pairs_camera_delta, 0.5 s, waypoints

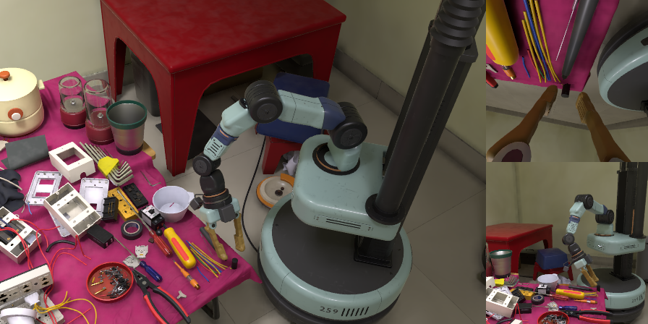R -29 210 1327, 24 93 26, 83 -34 45, 34. Camera 1391, 8 -72 -69

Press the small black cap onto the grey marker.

position x=+7 y=+26 z=+8 rotation rx=-2.1 ry=+0.7 rz=-1.0
